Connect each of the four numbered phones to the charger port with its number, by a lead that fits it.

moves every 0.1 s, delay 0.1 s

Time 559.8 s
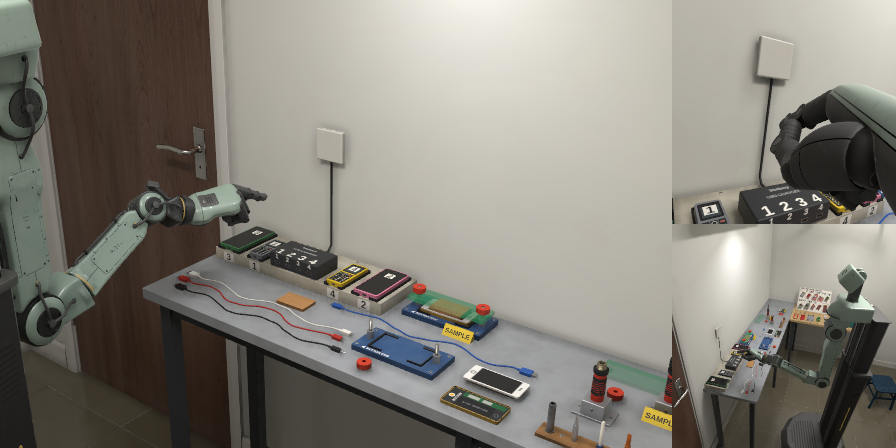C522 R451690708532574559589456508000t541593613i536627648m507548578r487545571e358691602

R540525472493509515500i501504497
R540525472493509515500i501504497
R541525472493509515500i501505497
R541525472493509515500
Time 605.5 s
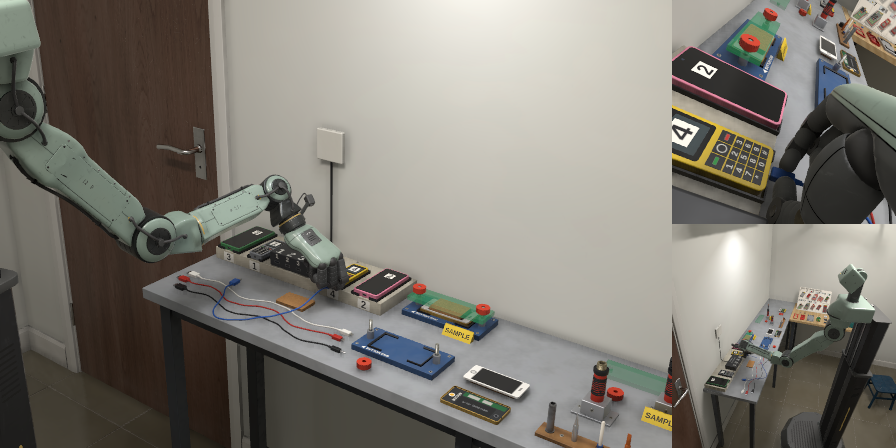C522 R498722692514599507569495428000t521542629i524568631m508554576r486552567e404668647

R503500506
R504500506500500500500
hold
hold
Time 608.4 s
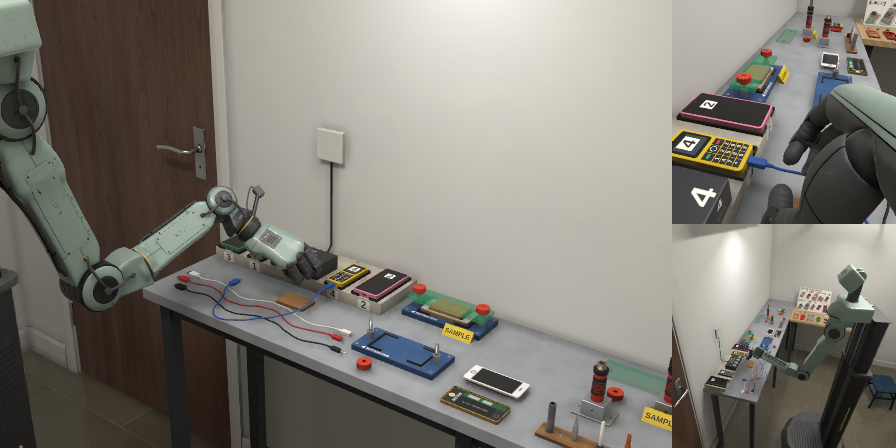C522 R479711693546579541574491434012t522534629i524578630m508553589r487549579e373688620

R451505519511498490500
R451509519505497498500
R450512520498497507500
R450514520492496514500
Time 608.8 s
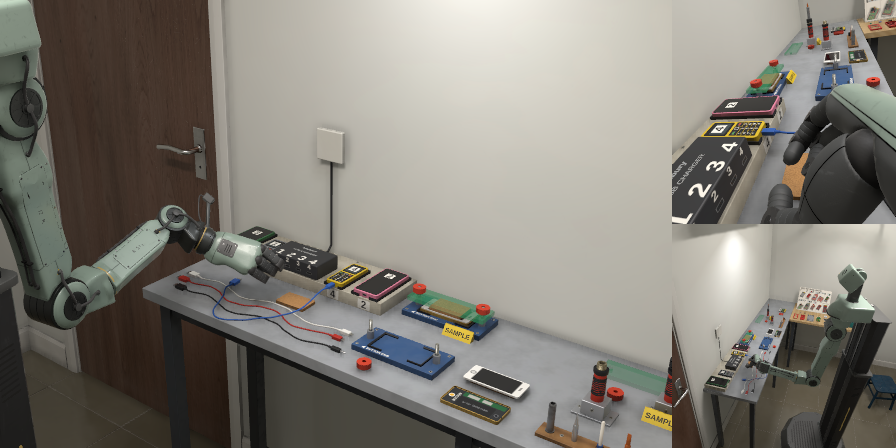C522 R455714702551570550575492435012t522534629i524578630m508553589r487549579e364690614

R453514518489495516500
R459513516490495515500
R471510512492497512500
R482506508495498508500
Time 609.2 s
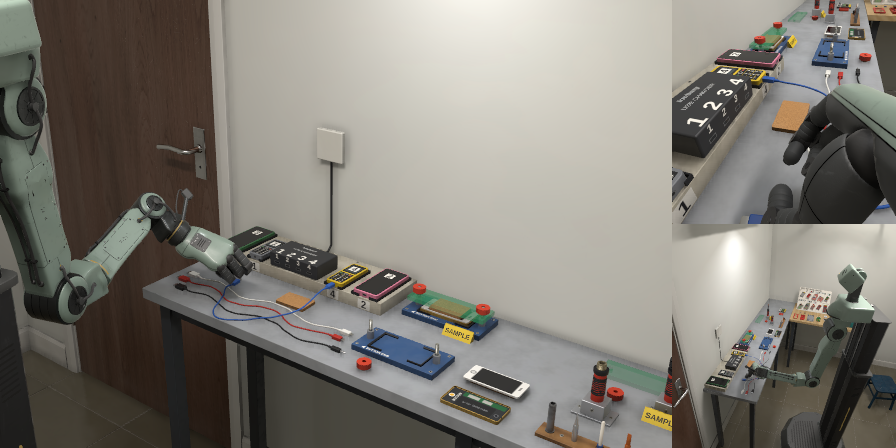C522 R437720709533585542580499440012t522534629i524578630m508553589r487549579e365689620

R491503504497498504500
R497501501499499502500
hold
hold
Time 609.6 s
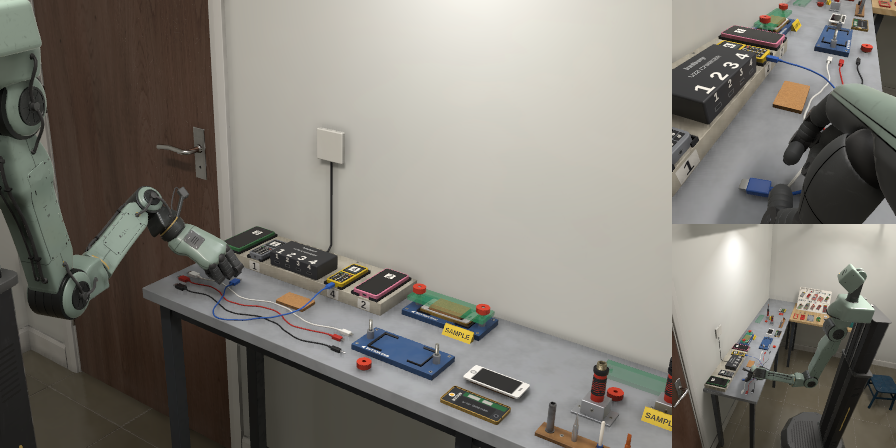C522 R435721710529587540580501441012t522534629i524578630m508553589r487549579e365689621

R502503502497499502500
R503505503494498504500
R506509506489497507500
R508513508486496509500
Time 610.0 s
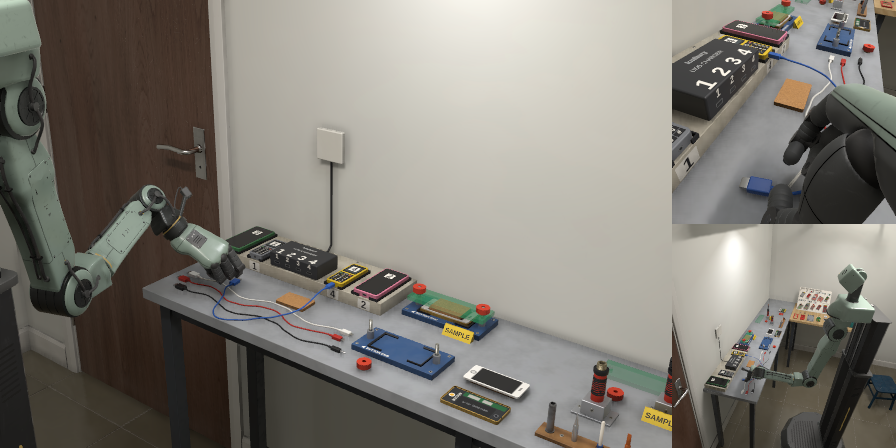C522 R436723710524590535582500442012t522534629i524578630m508553589r487549579e367687627

R508515508487496509500
R506514506489496507500
R503512503493498504500
R501509501
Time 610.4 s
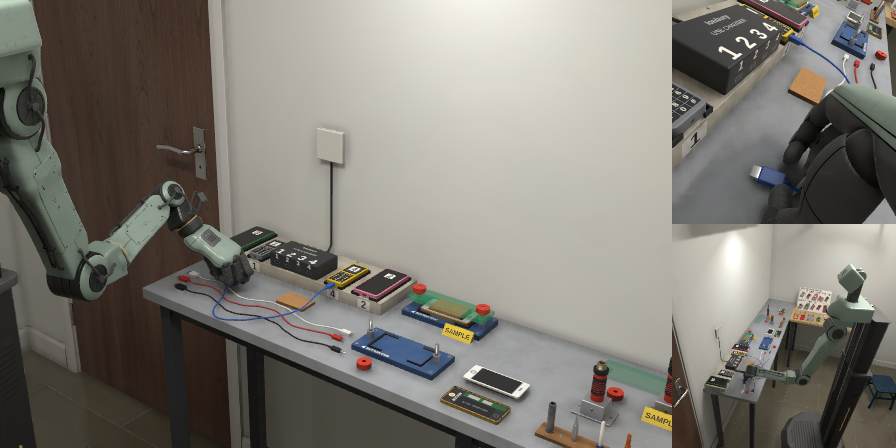C522 R438730713511598518585500447012t522534629i524578630m508553589r487549579e372684636

R500506500
R500504500500500500500
hold
Ri499501500
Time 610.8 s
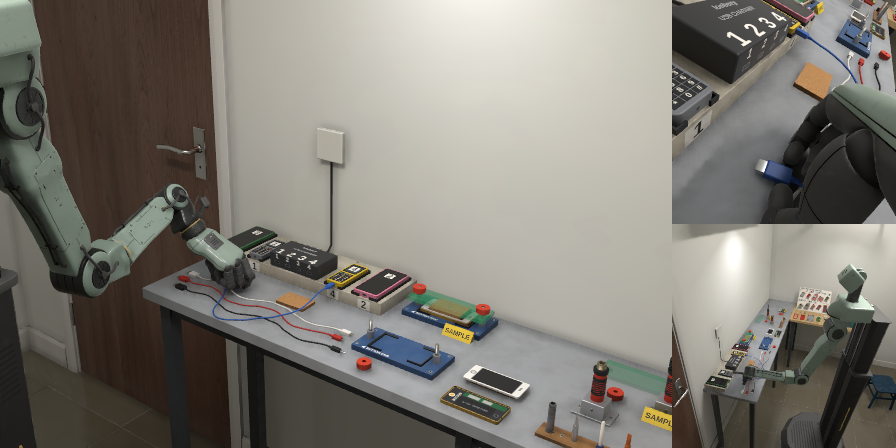C522 R438731713511598518585500447012t522534628i523578630m508553589r487549579e372684636

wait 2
Rt500503501i500497501
Rt500504501i500496501
Ri500495500
Rt500503500i501495500
Ri501495500
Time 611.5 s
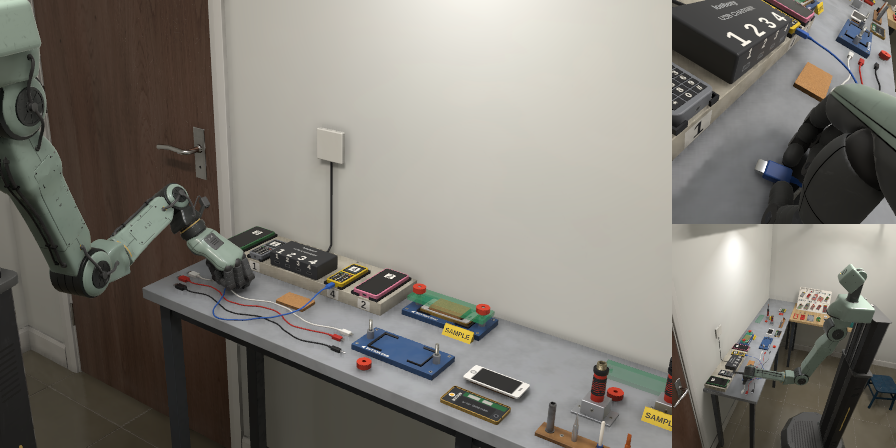C522 R438731713511598518585500447007t522538629i524574631m508553589r487549579e372684636

Ri501495500
Rt500499500i500499499
Rt500503498i500496497m500499498r500500498
Rt501506497i501494496m500499496r500500496
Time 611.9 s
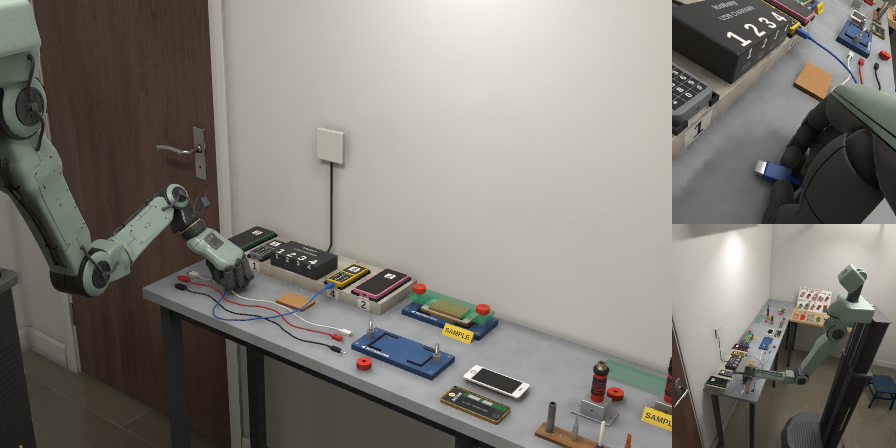C522 R438732713511598518585500447005t522538628i524571630m508553589r487549579e372684636

Rt501508497i501493496
Rt501508497i502492497m500500496r500500497
Rm500500496r500500497
Rt500507498m500500496r500500497
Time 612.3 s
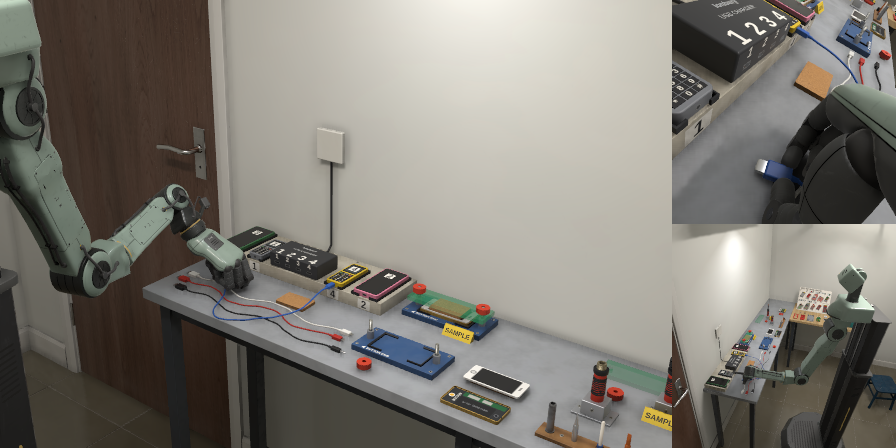C522 R438732713511598518585500447002t523539627i525570630m508552584r487549575e372684636

Rt501508498i501492497m500500496r500501497
Rm500500496r500501497
R500500500m500500496r500501497
R500499500m500500497r500501497
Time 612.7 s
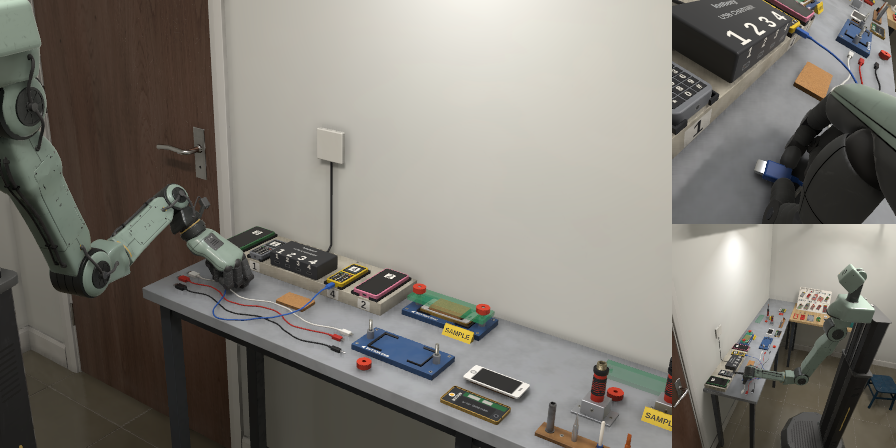C522 R438732713511598518585500447002t522539628i525570630m508552579r487550571e372684636

R501494500t501506498i501493497m500501497r500501497
R503486499502500499500t500503499i500496498
R509478496504501496500t501502499i500497498m500502499r500501498
R517473491507503493500r500501499
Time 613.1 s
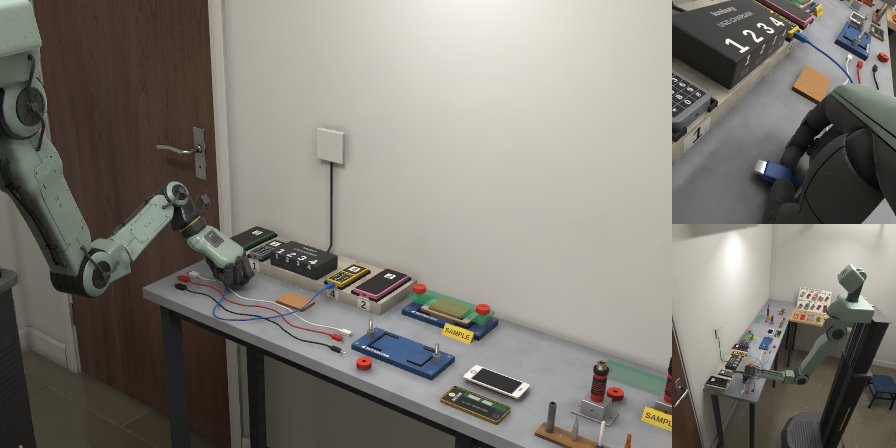C522 R440726712514597520584499446004t522539628i524570630m508553576r487551568e372684635

R526472487511504490500
R534473482513506487500t500504499
R540477480511507488500t500505498i501495498
R544485479506507493500t500506498
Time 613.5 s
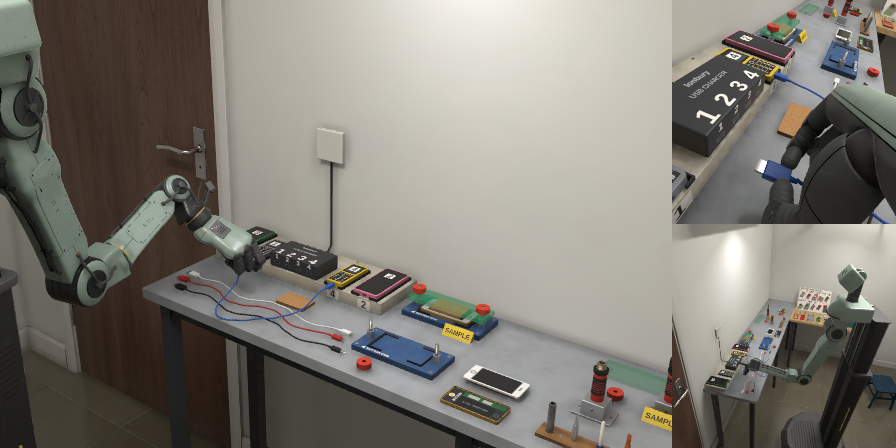C522 R453715707529590533580496440005t523538628i524570630m508554576r486552567e372687628

R544496480499507500500t501507497i501494497
R543505482492506506500t501508497i501493497
R538511488489505511500t501508497i501492496
R530514495487504514500
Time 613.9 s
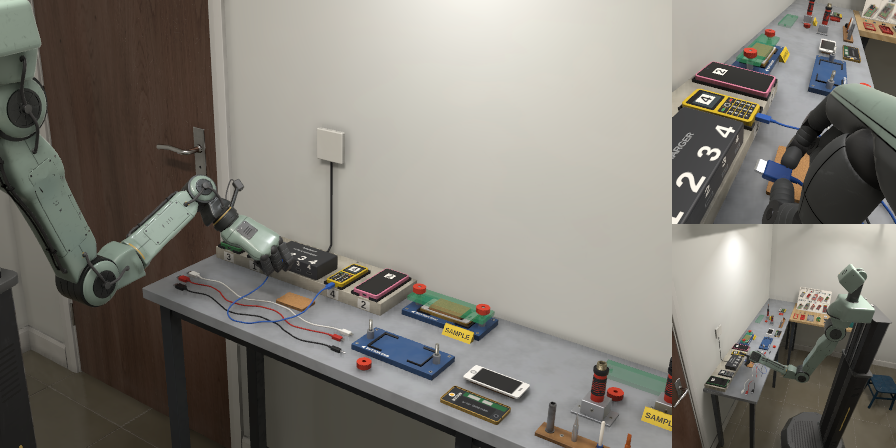C522 R472714698529592526574496433004t523539628i524570630m508554576r486552567e382683634

R520513501488502513500t501509497i502491496
R512510504491501510500
R506507505495500506500
R503504504498500503500
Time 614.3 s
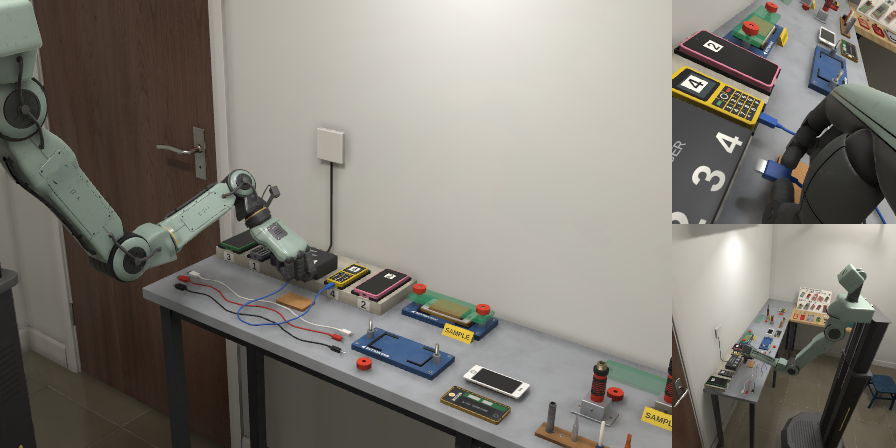C522 R479720698512599511573498432003t523540628i525570630m508554576r486552567e393675644

Rt501507497i501492496
R500500501t500504499i500495498m500500499
Ri500496498
hold
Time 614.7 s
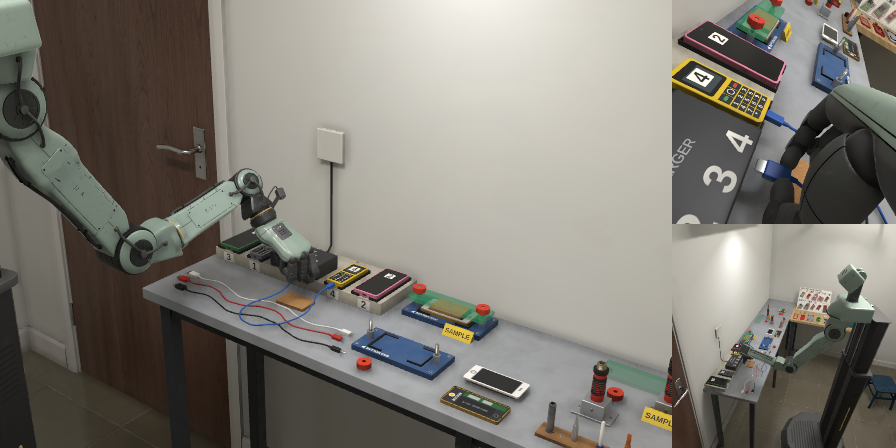C522 R480721699511599510573499432004t522539629i524570631m508554576r486552567e394674645

R500500500t501504498
Rm500500501
hold
R501500501502500501500
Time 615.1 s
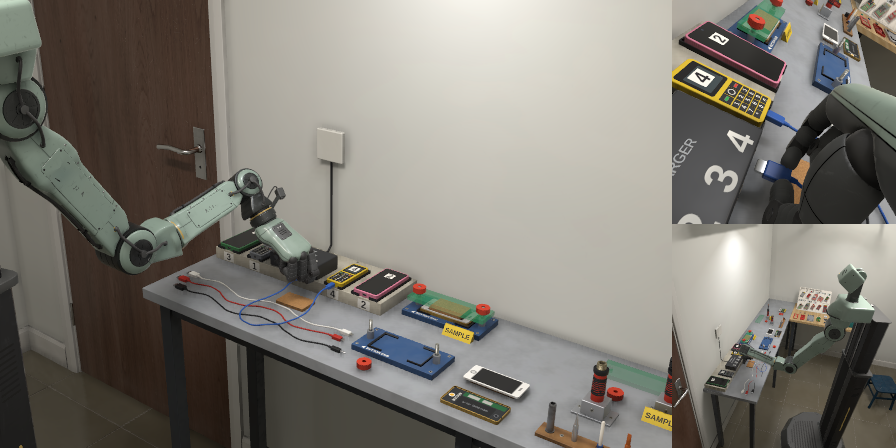C522 R480721699511599510573499432004t523539629i524570631m508554576r486552567e394674645

R502500503506499504500
R503499503507499504500
R502499503504500502500
R501500502500501502500
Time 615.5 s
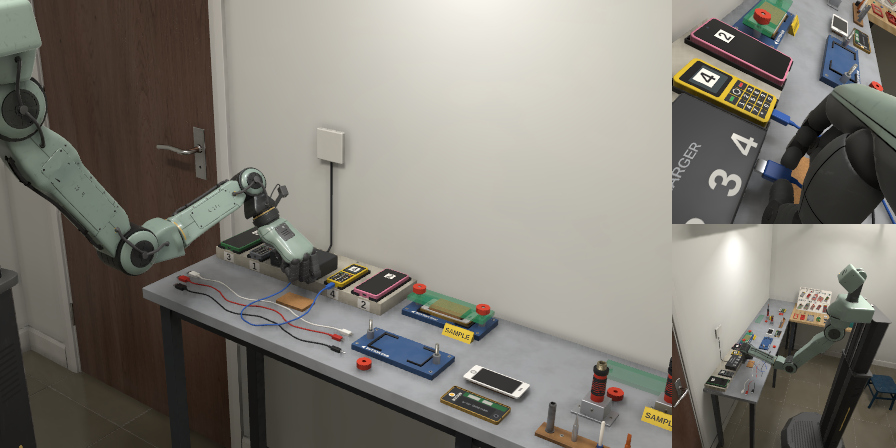C522 R480721700506598518573507432004t523539629i524570631m508554576r486552567e395674644

R501500502497502503500
R501499502496503503500
R501500502496503503500
Rt501505498i501495498
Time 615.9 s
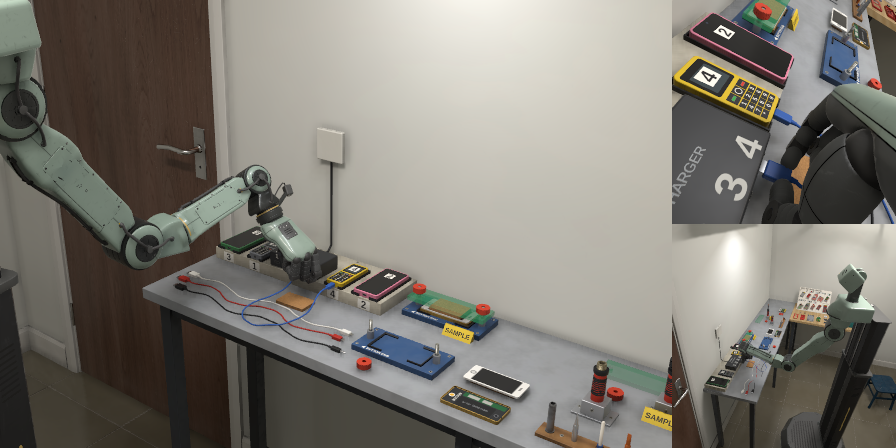C522 R480721701503599513570507429004t523539628i524570631m508554576r486552567e398671648

R502500502501499499500t501506498i501494498
R502500502503498498500t501507497i501493497
Rt501508497
Rt502509497i502492496
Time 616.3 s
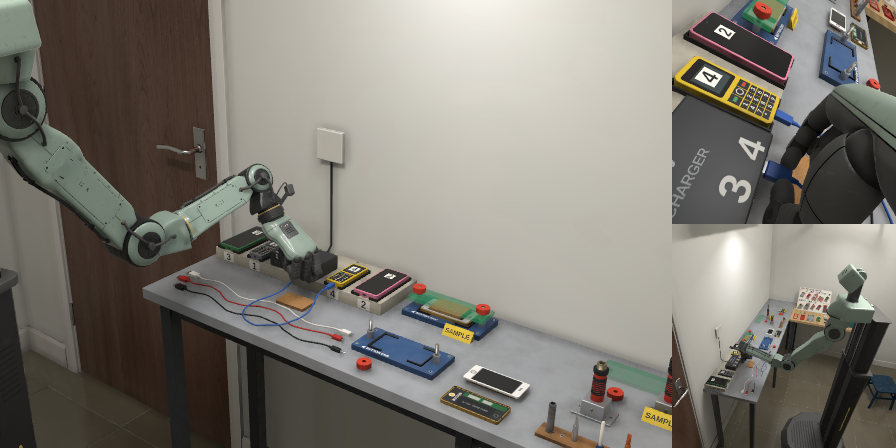C522 R481721701504599515571508430004t522539628i524570631m508554576r486552567e398672647

Rt502510496i502491495
hold
Rt502509496
Rt503516492i503484491m500499501r500500502
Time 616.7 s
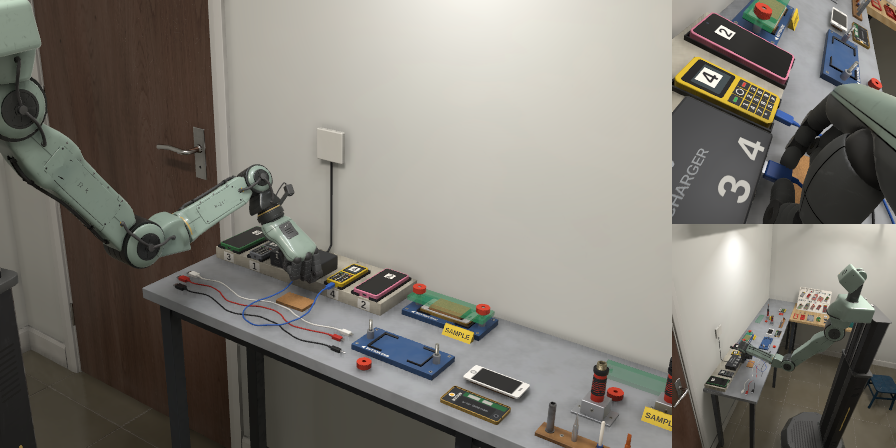C522 R481721701504599515571508430003t522540628i525570631m508554576r486552567e397672647

Rt504525486i505476485
Rt505527484i506474482r500500501
R501500502500502499500t505528484m500500499
R502499503499503499500r500500499
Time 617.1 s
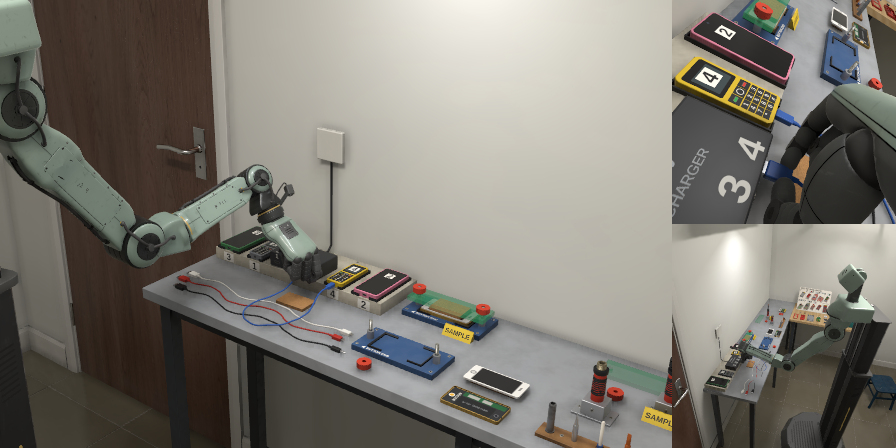C522 R481721701504599515570507429002t522540628i524569630m508553577r486552569e397672647

R502499504498503498500
R503500505499503499500
R503499506502502502500
R504499505
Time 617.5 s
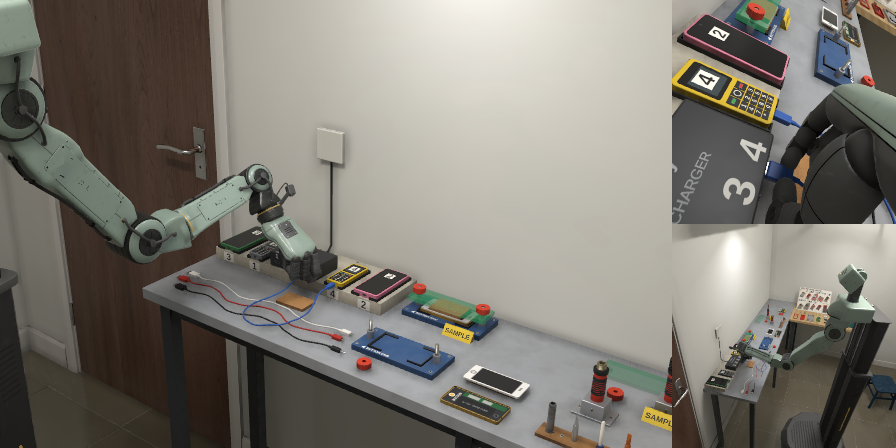C522 R481721702505599514567507426001t521541628i524569630m508554576r486552568e399670649

R504499505
R504499505500500499500
hold
hold
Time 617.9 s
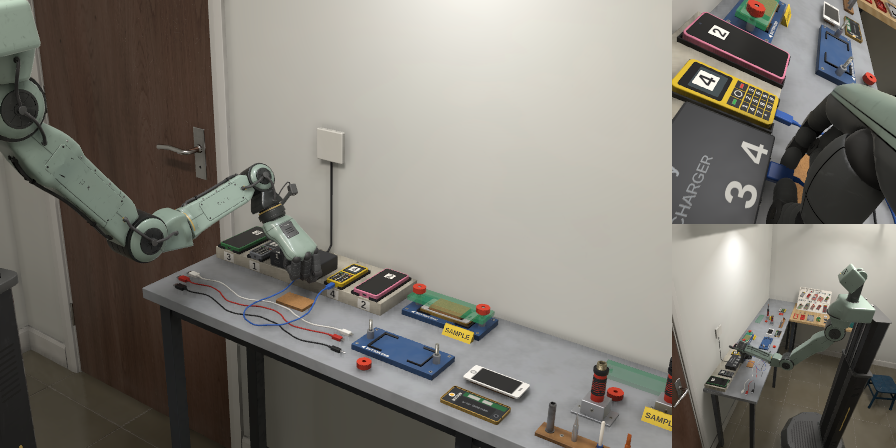C522 R481721702505599514567507426001t520541628i524569630m508554576r486552568e399670649

R504499506500499500500
R505499507500498500500
R506499507500497500500
R506499508
R506499508500498499500
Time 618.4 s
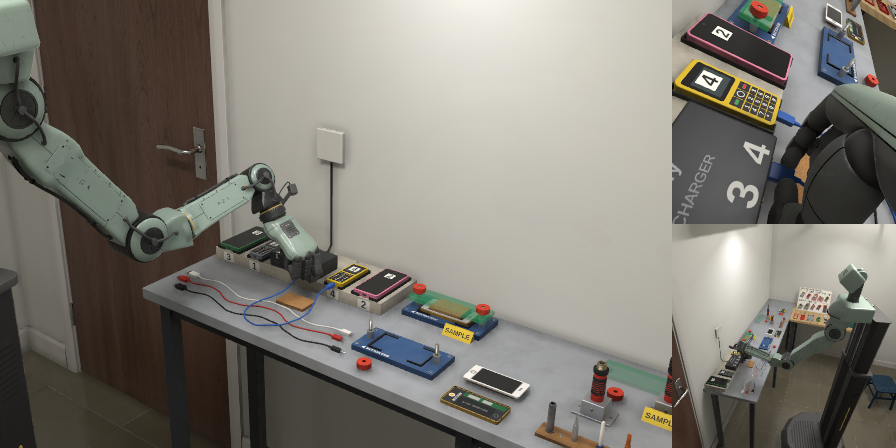C522 R482721702504599514569508428001t519541628i524569630m508554576r486552568e399669649

R505499507
R505499507
hold
hold
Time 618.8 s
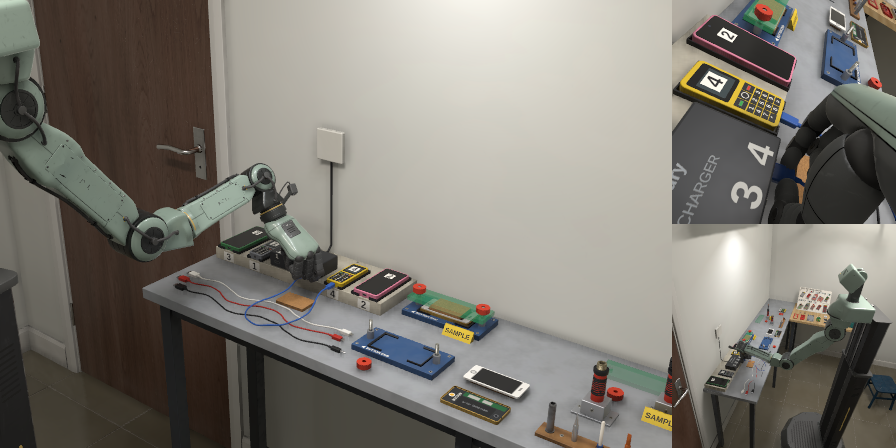C522 R482721703504599514569507428001t519541628i524569630m508554576r486552568e399669649

R502499504t506521489i505479487
R500499501t502507497i501492497
Rt500499500i500499500
R500500501i500501500
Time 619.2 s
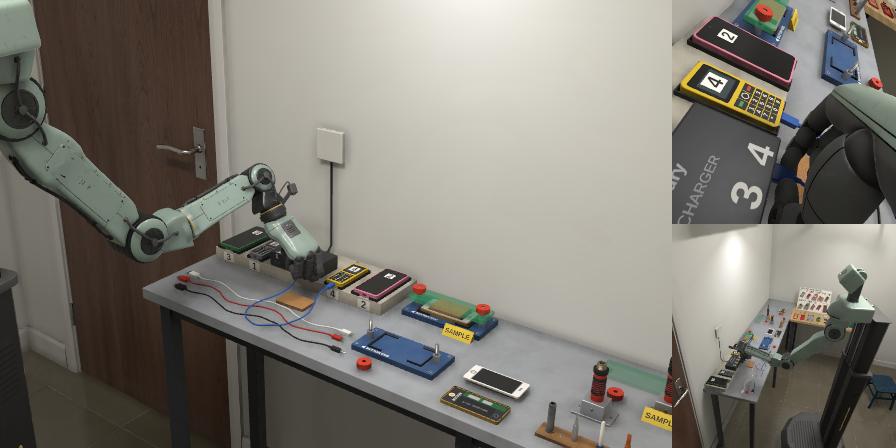C522 R482721703505599515570507429002t519541628i524570631m508554576r486552568e399670649

R497499498500499499500t500500499
R495499494501497498500t500500499i500500499
R492500489502495496500t500498499i500502499
R490502485503495495500t501495501i499506499m500499504r500499503
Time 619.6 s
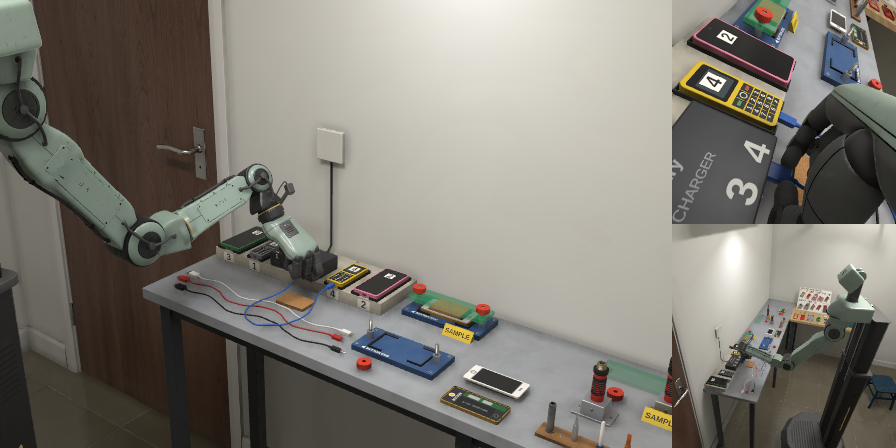C522 R481721701506599516572506431004t518539628i524571631m508554576r486552568e395674644

R492505489502497497500t502495501m500499508r500499506
R496506495501499499500t503498501i500503500m500498509r500499506
R499505499t503501500m500500507r500499507
Rm500500506r500499505
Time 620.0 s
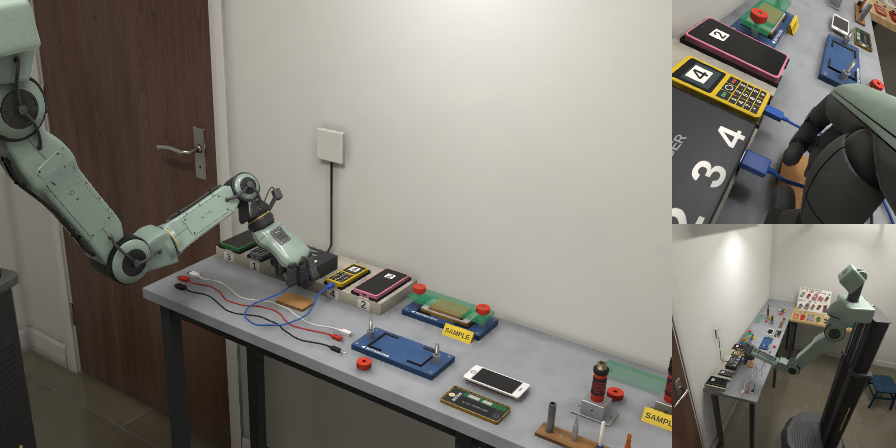C522 R478723697510598519575505434010t521535628i524577630m508552585r487550574e391678639

Rt501501500r500498505
hold
hold
hold
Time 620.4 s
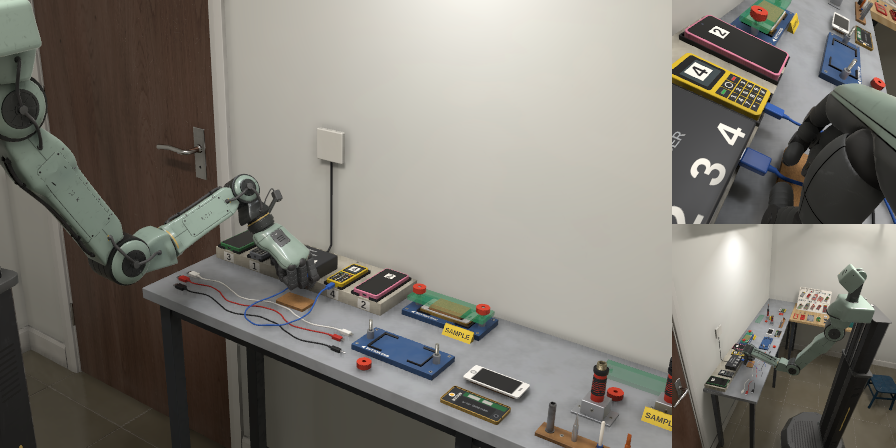C522 R478723697510598519575505434009t522536628i524577630m508552589r487548579e391678640

R500496500501500497500t500498500i499502500m500500501
R501491498503501494500t500495500i499505500
R502485493506504491500i499505500
R505481487509508488500
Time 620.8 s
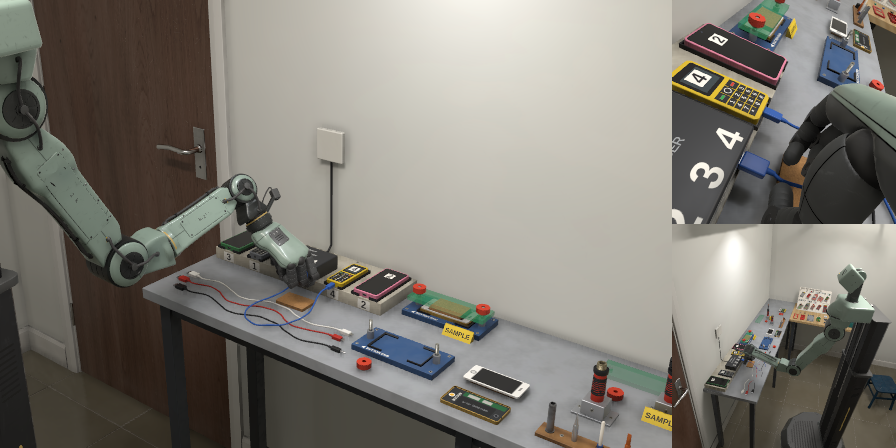C522 R479720697516596522574503433014t522533628i523580630m508552590r487548579e388680637

R508479479511511486500
R511478473512514485500
R513479470513516485500
R514482469513517486500
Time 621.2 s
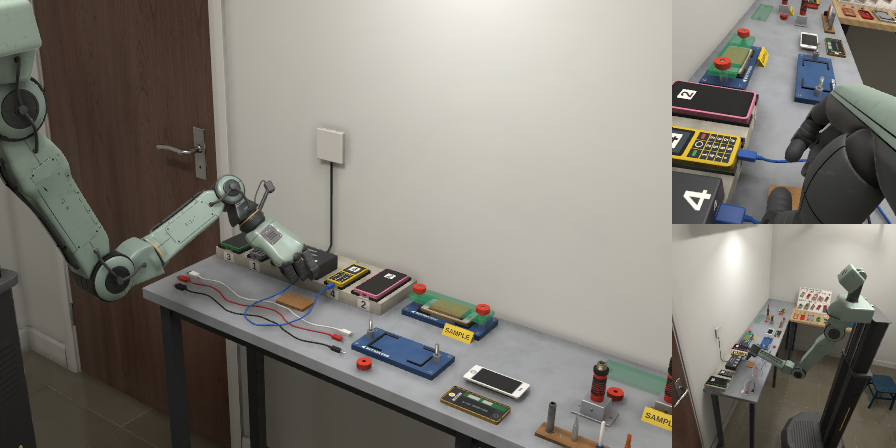C522 R484710687540586532561501421017t522531628i523582630m508552590r487548579e383684628

R515491467510519490500
R516502465507520495500
R517514464504521500500
R517523463502521505500
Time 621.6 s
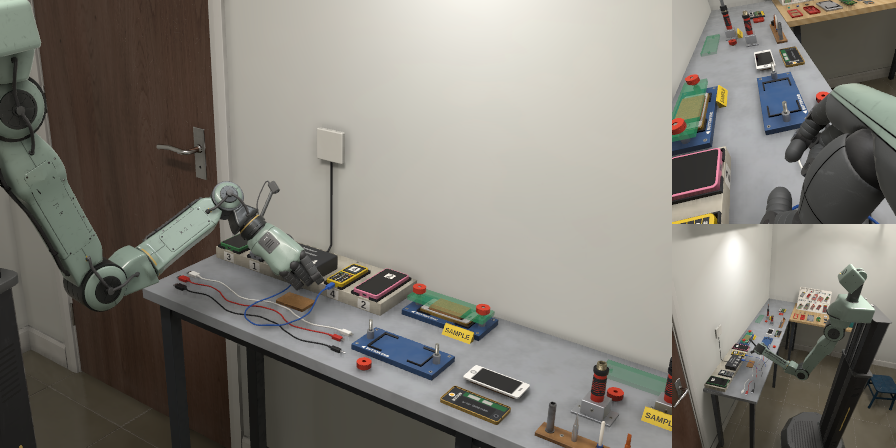C522 R492709670560575527533508406017t522531628i523582630m508552590r487548579e384685626

R516526465500520508500
R514524470499517508500
R510518479499512506500
R506511487499508504500
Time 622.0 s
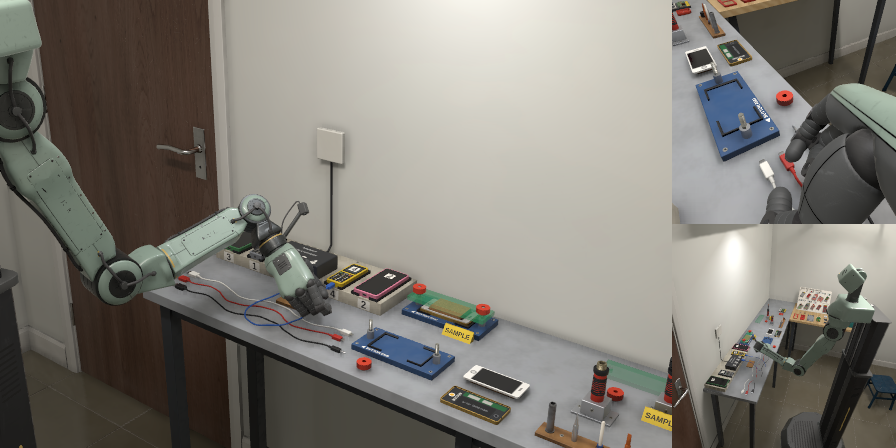C522 R498718657557581513509510401017t522531628i523582630m508552590r487548579e392681628

R502504494
hold
hold
hold
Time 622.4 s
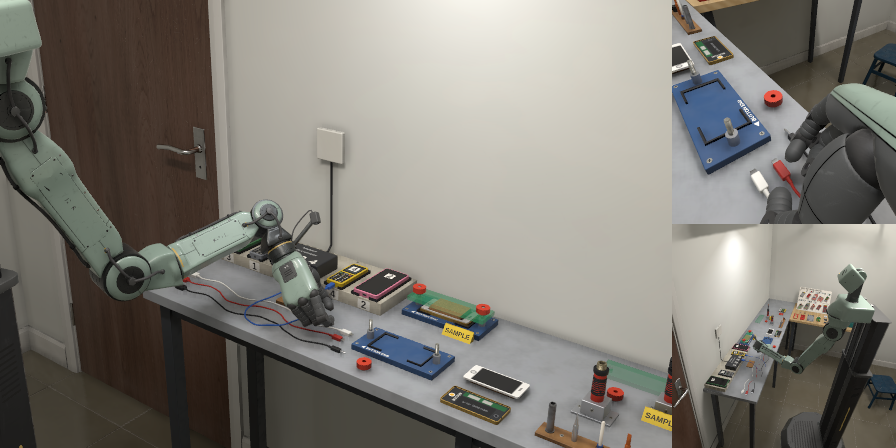C522 R499720655556582510504510401017t522531628i523582630m508552590r487548579e394681629

R504502500499498504500
R508505499497496509500
R513509498494492515500
R516513497493489519500
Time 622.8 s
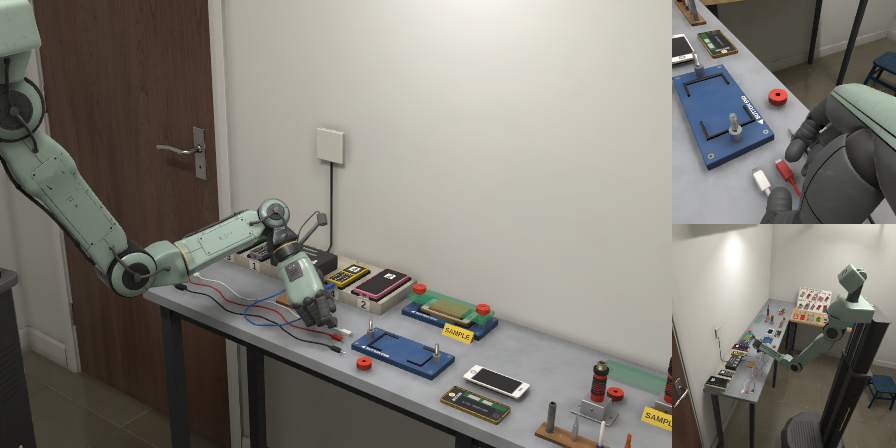C522 R503724654540591509511504401017t522531628i523582630m508552590r487548579e399678631

R516513498493490519500
R513513498494492516500
R508512499496495510500
R503511500
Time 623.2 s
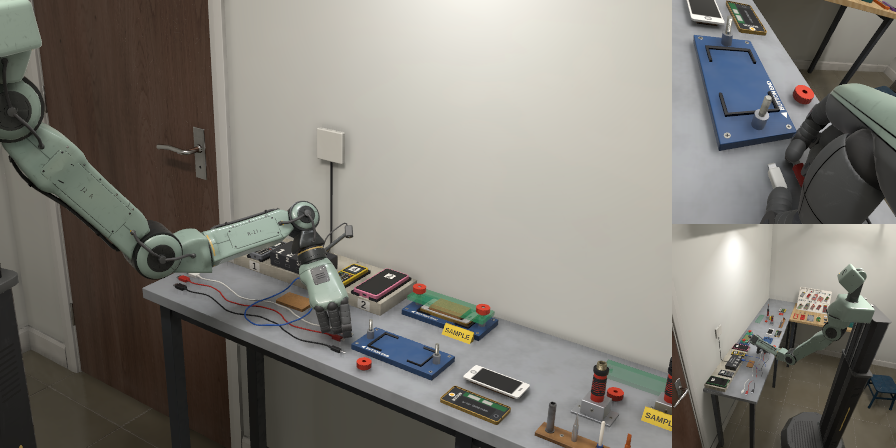C522 R506730653521598505521500402017t522531628i523582630m508552590r487548579e411670635

R501508500500499501500
R500505500
R500502500
hold
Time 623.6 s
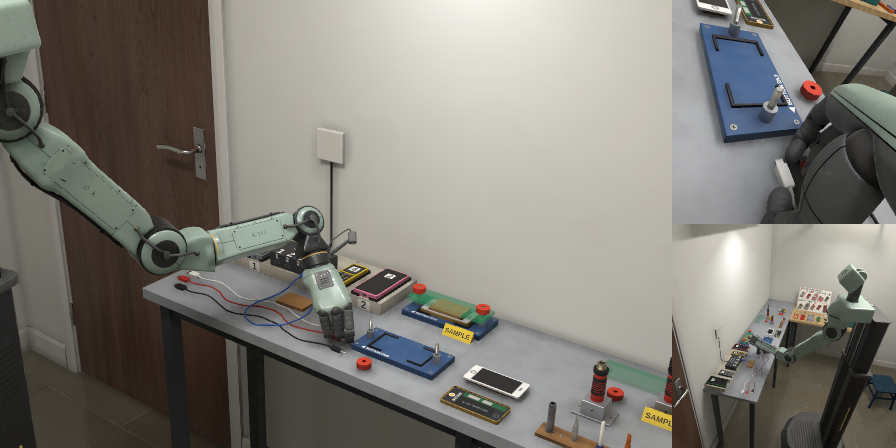C522 R507732653520598505522500402017t522531628i523582630m508552590r487548579e412669635

hold
Rt500503501i500497501
Rt500505501i500496501
Ri500495500
Rt500503500i501495500
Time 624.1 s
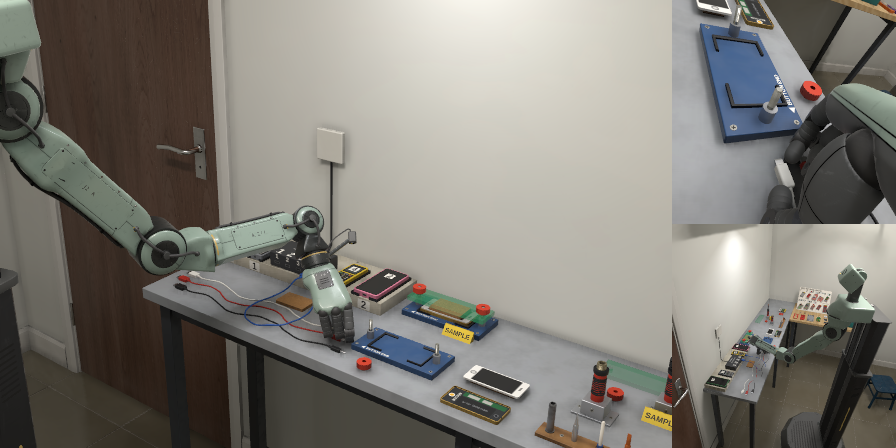C522 R507731653520598505522500402011t522535629i523578630m508552590r487548579e412669635

Ri501495500
Rt500502500i501495500
Rt500502500i500495500
Rt500503500i500495500
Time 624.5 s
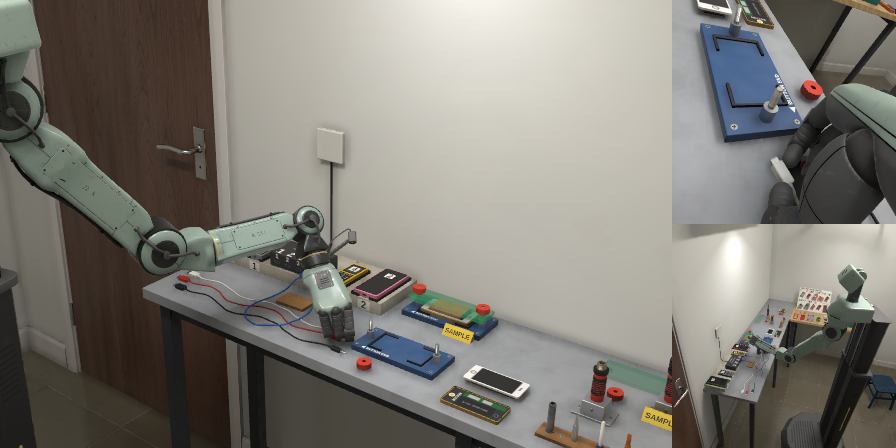C522 R507731653520598505522500402007t522536628i524573630m508552590r487548579e412669635

Rt500498500i500495500
Rt500500499i500499500
Rt500503499i500497498m500500497r500500498
Rt501508498i501495497m500499496r500500496
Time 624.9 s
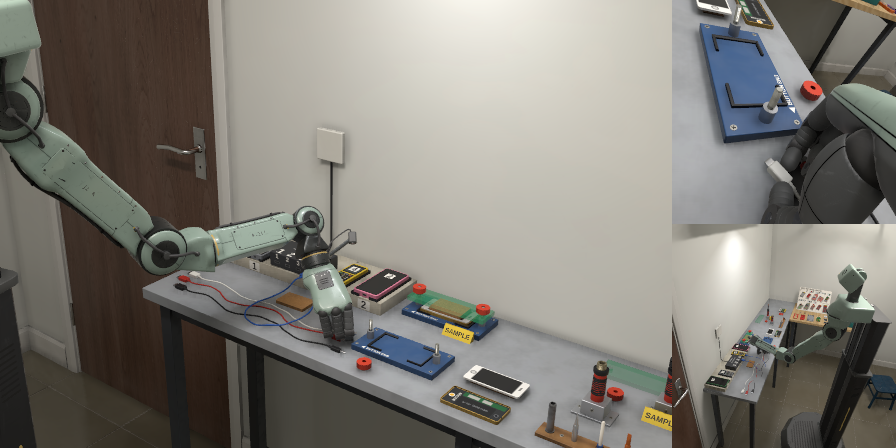C522 R507732653520598505522500402005t522537628i524569630m508552589r487548579e412669635

Rt501508498
Rt501508498i501494498m500500496r500500496
Ri501494498m500500496r500500497
Rt501507498i501493498m500500496r500500497
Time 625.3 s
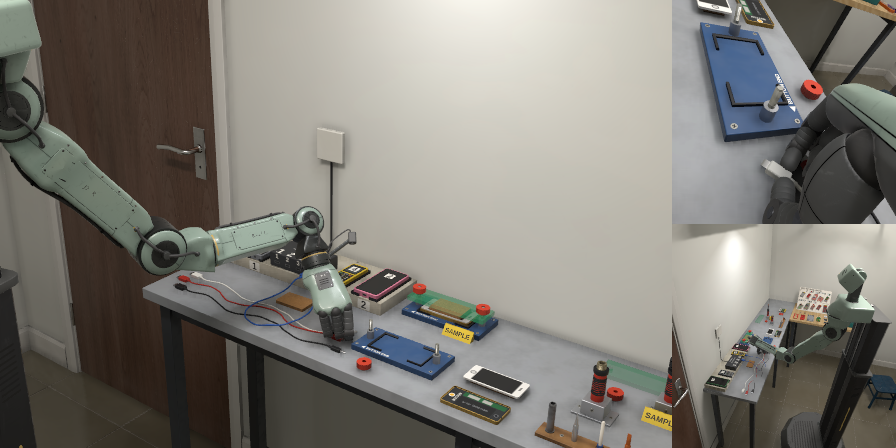C522 R507732653520598505522500402000t522540627i525567630m508552583r487548574e412669635

Rt501508497i501493497m500500496r500501497
Rm500500496r500501497
Rt501509497i502492497m500500496r500501497
hold
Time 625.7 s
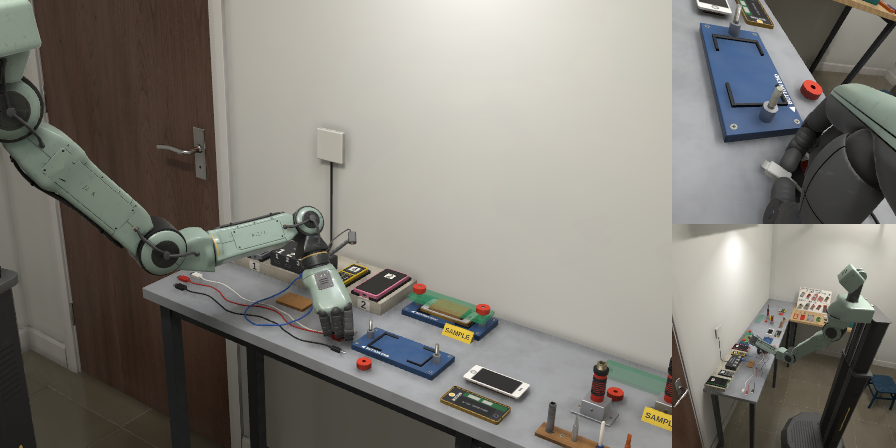C522 R507732653520598505522500402000t522540628i525567630m508552579r487549570e412669635

Rm500501498r500501498
hold
hold
R500500500m500502499r500502499
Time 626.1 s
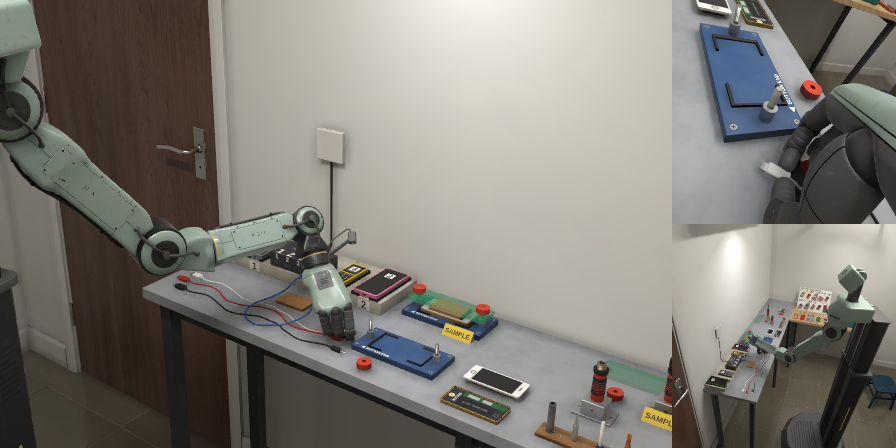C522 R507732653520598505521500402000t522541628i526567631m508553577r487550568e412669635

R500497500
R501490500500499499500t501507497i500494496m500501499
R501483500500497498500t502504499i500496498r500500499
R502478499502492496500t502503499i500497498
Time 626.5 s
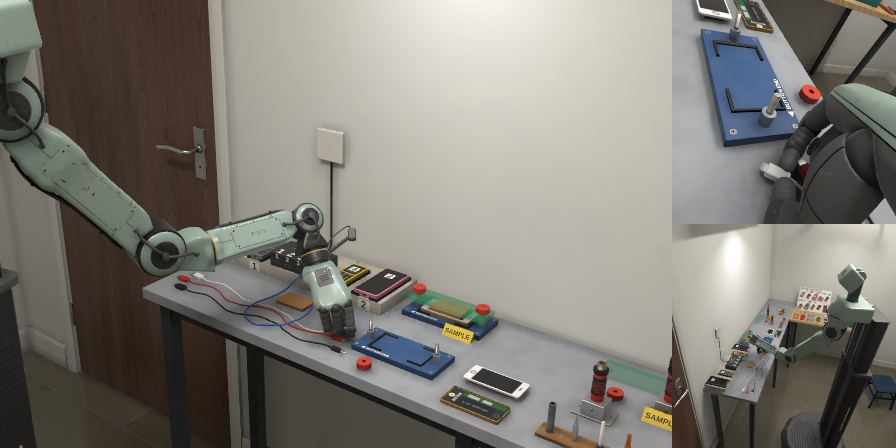C522 R507728653521598505524500403001t522541628i525567631m508554576r487552568e410671634

R505474498503487494500r500499500
R507474497504483492500i500496498
R509474496505479490500r500500501
R512471494504478491500t501505498
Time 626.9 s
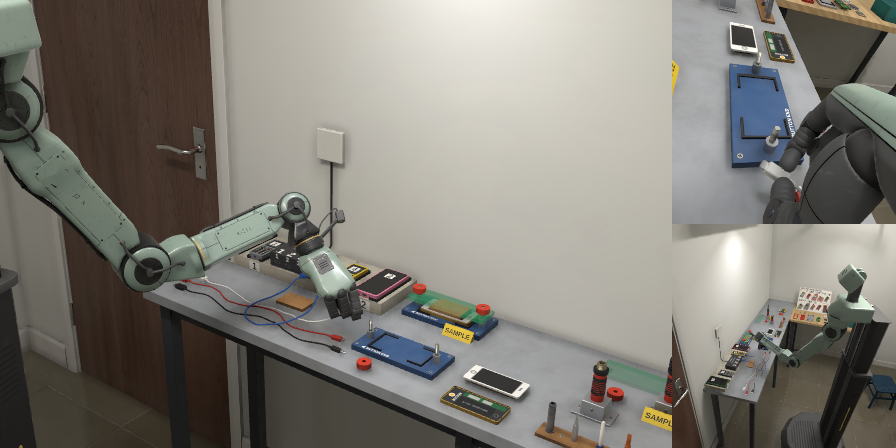C522 R510716653529594518547502412001t523540629i525567631m508554576r487551568e402678626

R515466492503479492500i501495497
R519461490503481494500t501506497i501494497
R520460489502483496500t501507497r500500499
R517467494499487495500t501508496i501493496
